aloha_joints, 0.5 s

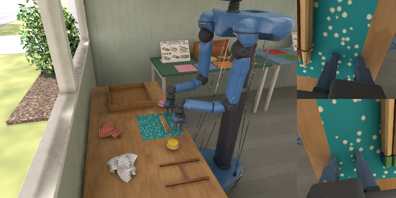R joints -17 -8 101 0 -93 -73, 371 -127 13, 0 0 -100, 100 -1 0, 32. L joints -24 -5 99 0 -93 -67, 375 87 13, 0 0 -100, -100 1 0, 32. Torso joints 754. Base. Camera 843 1220 929, -19 -86 -48, -97 22 -2
[-0.410, -0.093, 1.723, 0.002, -1.629, -1.169, 0.34, -0.295, -0.142, 1.771, 0.000, -1.628, -1.268, 0.34, 0.754, 0.000, 0.000, 0.000]

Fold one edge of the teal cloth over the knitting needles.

[-0.412, -0.095, 1.726, 0.001, -1.629, -1.168, 0.31, -0.296, -0.144, 1.773, -0.001, -1.628, -1.267, 0.31, 0.754, 0.000, 0.000, 0.000]
